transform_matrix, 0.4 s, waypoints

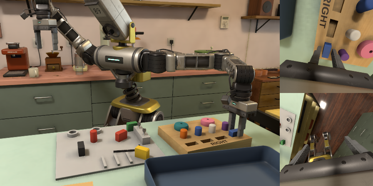R 358 -185 324, 0 0 -100, 0 -100 0, 110. L 169 623 54, 0 0 -100, -55 -83 0, 32. Base. Camera 1003 766 408, -80 -54 -27, -56 83 1
right matrix: 1.000 0.000 0.000 0.358 0.000 -1.000 0.001 -0.185 0.000 -0.001 -1.000 0.324; gripper: 0.110
left matrix: 0.834 -0.552 0.001 0.169 -0.552 -0.834 0.002 0.623 0.000 -0.002 -1.000 0.054; gripper: 0.032
base: 0.000 0.000 0.000

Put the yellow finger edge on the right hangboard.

right matrix: 1.000 0.000 0.000 0.358 0.000 -1.000 0.001 -0.186 0.000 -0.001 -1.000 0.323
left matrix: 0.834 -0.552 0.002 0.171 -0.552 -0.834 0.002 0.622 0.001 -0.003 -1.000 0.073
